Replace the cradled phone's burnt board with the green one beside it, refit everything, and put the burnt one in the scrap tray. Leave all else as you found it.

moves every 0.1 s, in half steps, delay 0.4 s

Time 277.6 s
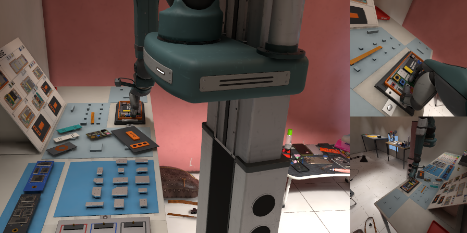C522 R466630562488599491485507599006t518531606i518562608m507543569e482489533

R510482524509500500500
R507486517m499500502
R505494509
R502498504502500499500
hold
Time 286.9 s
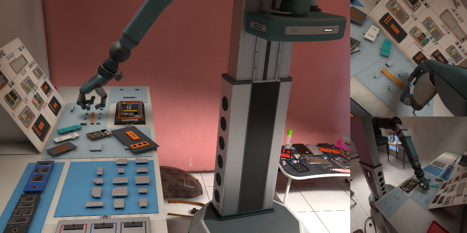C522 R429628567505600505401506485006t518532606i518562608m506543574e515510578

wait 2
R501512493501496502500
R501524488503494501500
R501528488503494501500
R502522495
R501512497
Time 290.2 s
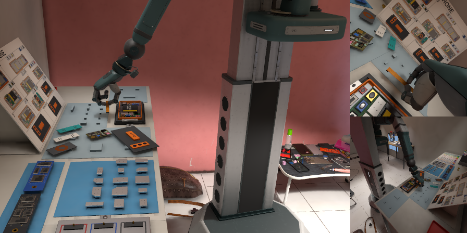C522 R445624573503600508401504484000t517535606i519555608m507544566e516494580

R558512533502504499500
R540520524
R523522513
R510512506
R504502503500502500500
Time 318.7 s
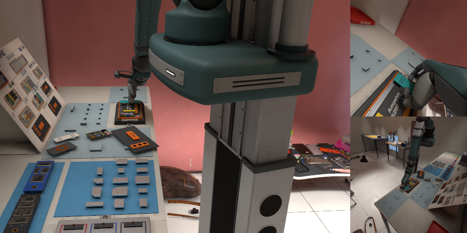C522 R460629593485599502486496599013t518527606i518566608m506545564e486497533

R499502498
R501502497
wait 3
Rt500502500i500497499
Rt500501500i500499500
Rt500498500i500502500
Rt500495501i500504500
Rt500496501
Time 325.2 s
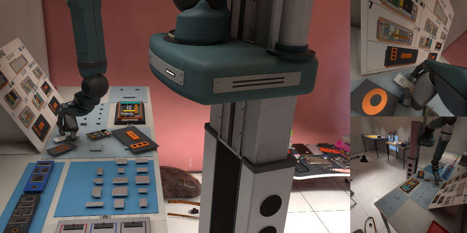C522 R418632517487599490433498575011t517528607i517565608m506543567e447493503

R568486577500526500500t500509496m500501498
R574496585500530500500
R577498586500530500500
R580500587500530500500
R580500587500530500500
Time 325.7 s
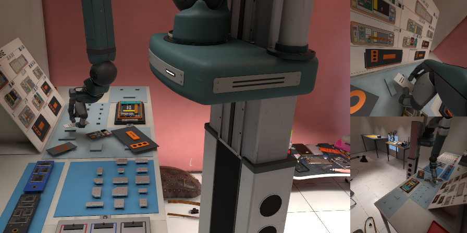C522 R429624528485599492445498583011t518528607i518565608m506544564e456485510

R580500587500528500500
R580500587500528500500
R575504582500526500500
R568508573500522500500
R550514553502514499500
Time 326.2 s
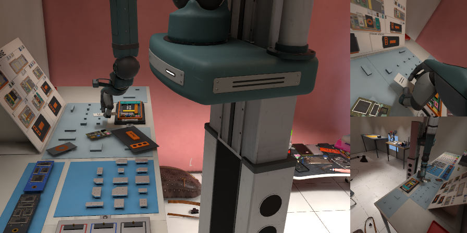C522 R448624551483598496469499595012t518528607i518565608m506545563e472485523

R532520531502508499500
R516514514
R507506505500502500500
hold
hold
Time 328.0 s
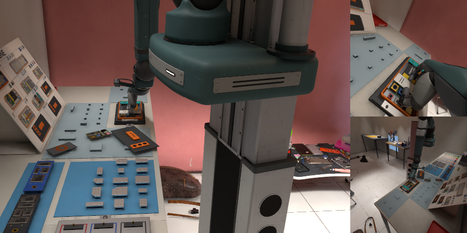C522 R463629567483598499485498599012t518528607i517565608m506545563e483491531

Rt500495501i500505500
Rt500496500
Rt499498500m500499505
Rm500499506
Rm500500506
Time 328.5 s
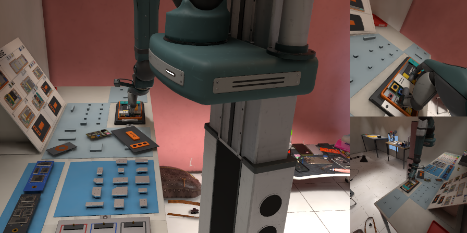C522 R463629567483598499485498599015t518526607i517567608m506545563e483491531

R499494498t500501499m500500506
R497482495m500499505
R487476480502496499500m500499504
R472476456502490499500
R457484432500484500500
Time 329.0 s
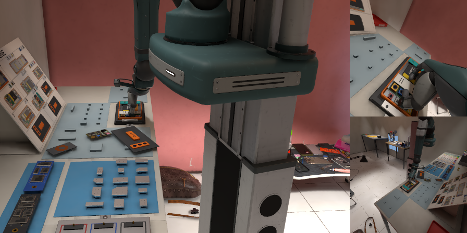C522 R463629567483598499485498599018t517524607i517570608m506545570e483491530

R445492418500480500500
R441500409500476500500
R440500407500476500500
R439500406500474500500
R439500406500472500500
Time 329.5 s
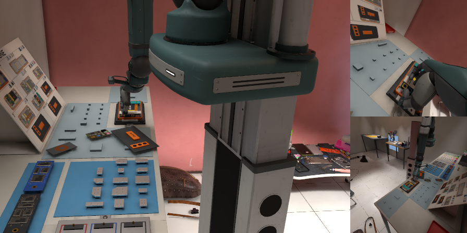C522 R455624554483598498474497597017t517525606i517570608m506544574e476485526

R438500404500472500500
R438500404498472501500
R438502404498472501500
R438500404500470500500
R442500406500470500500
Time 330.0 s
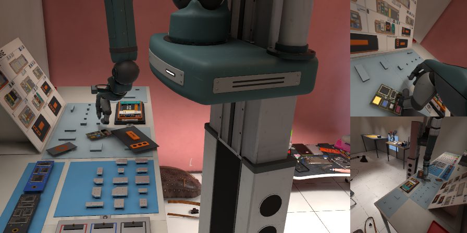C522 R440624530484599495452497588017t517525606i517570608m506544574e461486515

R445502414500472500500
R455508429498478501500
R468514452498484501500
R481512472
R491506487
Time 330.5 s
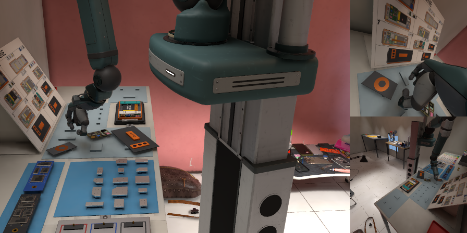C522 R425624506486599491431497572017t517525606i517570608m506544574e446486499

hold
R499500498500500500500
hold
hold
hold
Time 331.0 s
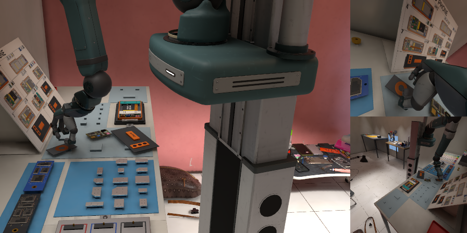C522 R421627499487599489426497567017t517525606i517570608m506544574e442488494

hold
R498508496t499492501i499508499
R496516493500498500500
R495520491
R496522493i499502500
R498520496
R499514498500500500500
hold
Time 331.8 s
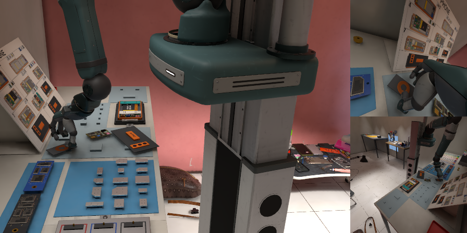C522 R420629498487598489425498566028t516517607i517577607m506544574e441491494

R500502500
hold
hold
R500500500t501506499i501495500
hold
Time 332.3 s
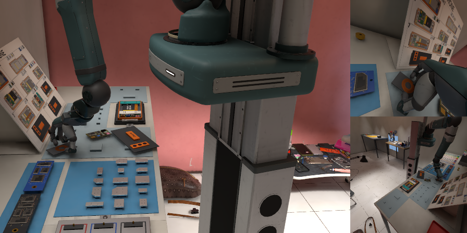C522 R420632498487598488425498566029t516517607i516578608m506544574e440494494

Ri501495500
Rt500499500i500499500
Rt499501500i500496499m500500499
Rt499503499i500495498m500500497
Rt500504499
Rt501505499i501494499m500500497
Rt501507498i501493498m500500497
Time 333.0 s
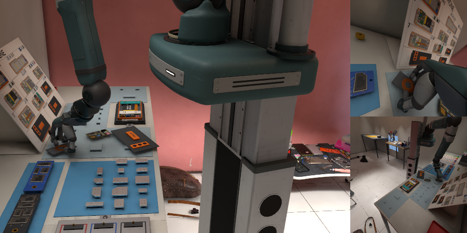C522 R420632498487598488425498566024t517520606i517574608m506544574e440495494

Rm500500497
Rt500508498i501492497m500500497
R500498500
R500488500t500509498i502491497m500500497
R503476505500502500500
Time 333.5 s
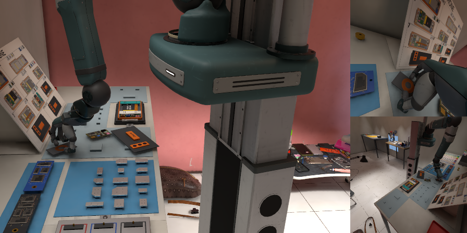C522 R420632498487598488425498566024t517520607i516573608m506544569e440495494

R513462525500508500500i502490497m500500497
R525456548500514500500
R538470572500522500500
R549488592500526500500t500510497m500501499
R553498601502528499500
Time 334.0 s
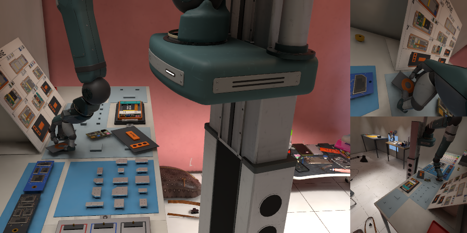C522 R420629499487598489426498567024t517520607i517573608m506544565e442490495

R553498605502530499500
R555500604500528500500
R555500604502528499500
R555500604502526499500
R555498604502526499500
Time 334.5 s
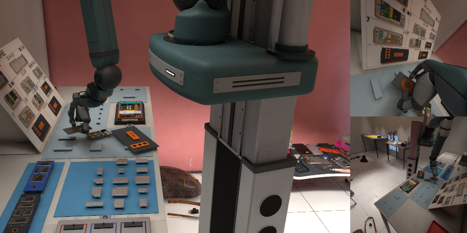C522 R431624520485599492442497581024t517520607i517573608m506545563e455485509

R555498604501524497500
R555500604501522497500
R557500603502522499500
R557500603502522499500
R553502596502518499500
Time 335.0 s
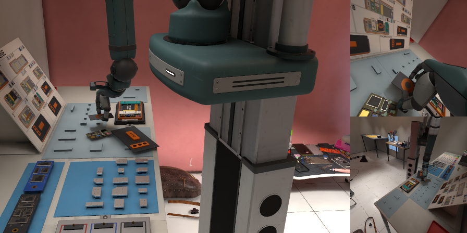C522 R444624547483599496463497593024t517520607i517573608m506545563e470485522

R548506586502516499500
R535514563500510500500
R522520538500506500500
R511516517
hold
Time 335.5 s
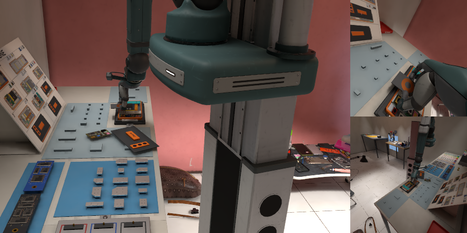C522 R457624573484599500481497598024t517520607i517573608m506545563e483488529

hold
R502498499500500500500
hold
hold
hold
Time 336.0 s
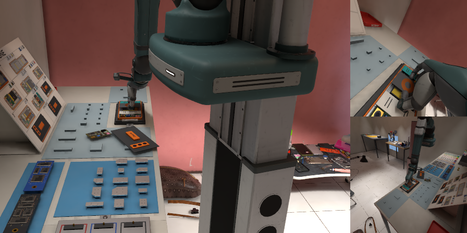C522 R461627580484599500485497599024t517520607i517573608m506545563e485491531

R501504497502498499500
R501510497504496498500
R501510497
R500508500
hold
hold
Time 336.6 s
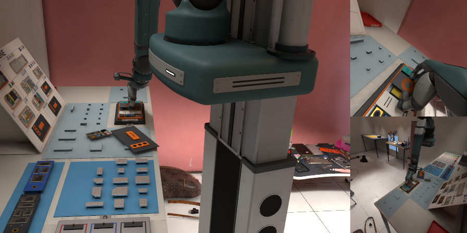C522 R462628580485599501484497599024t517520607i517573608m506545563e485492532

hold
Rt500505499i500495498
Rt499500500i500499500
Rt499498500i500502500
Rt498496500i500505500
Rt498496501
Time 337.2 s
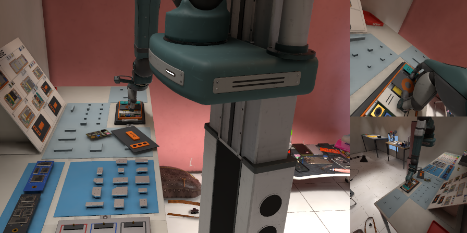C522 R462629580485599501483496599024t517520607i517573608m506545563e485493532

hold
Rt500497501
Rt500497500
R501498497
R505490497501498497500
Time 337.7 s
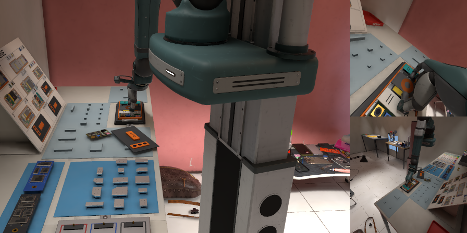C522 R462629580485599501483496599029t516517607i517578608m506545563e485493532

R512478496501494493500t501498500
R520468494499490489500t501500500m500499503
R522470491498490488500t500501500m500499507
R517476493497492490500t500502499m500498507
R512484496498494492500i499500499m500500506
Rm500500505
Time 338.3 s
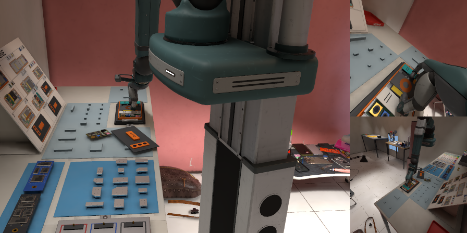C522 R463626579488599501480497598032t516514607i517578608m506545563e486488531

hold
hold
hold
hold
hold
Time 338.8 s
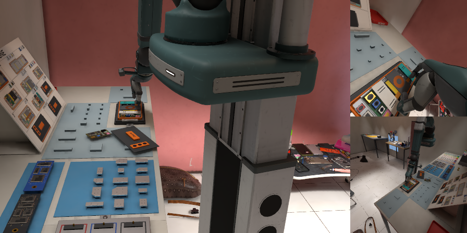C522 R467622578495600499475500597029t516516607i516578607m506543573e488484530

hold
R498502492496504502500t500505499i500495500
R494504480494506506500
R489508467490510507500t500505500i500495500
R485512458487514509500i500495500
R486524460487514509500
R490532469489510506500t500501500i500497500
R493530483495506503500t500501500
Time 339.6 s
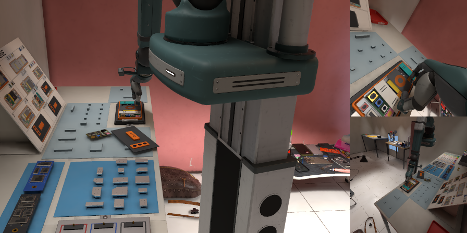C522 R466622575493600496478502598023t516520606i516574607m506543574e487484530

R496522493t500499500
R499510498t500502499i500497499m500500499
R500502500500500500500t500501500i500500501m500501500
Rt500503499i500497499m500500499
Rt501501501i500502501m500500501
